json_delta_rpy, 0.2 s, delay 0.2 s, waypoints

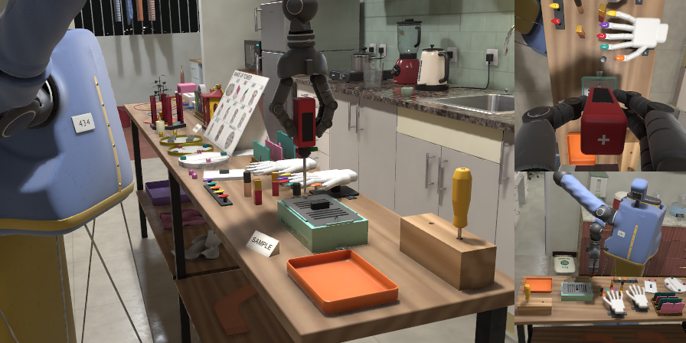R 700 -29 1069, 1 3 -100, 85 52 2, 35, tips 0 -29 175, 15 29 178, -15 29 178. Base. Camera 950 -1260 1300, -27 93 -25, 96 27 -4

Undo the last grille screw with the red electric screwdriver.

{"arm": {"position": {"x": -0.2, "y": -0.6, "z": 0.6}, "grip": 0.14, "thumb": {"thumb_x": 0.0, "thumb_y": 28.2, "thumb_z": -11.3}, "index": {"index_x": 0.0, "index_y": -24.5, "index_z": -8.2}, "middle": {"middle_x": 0.0, "middle_y": -23.5, "middle_z": -8.0}}, "base": {"forward": 0.2, "left": 0.4, "turn_left": 0.0}}
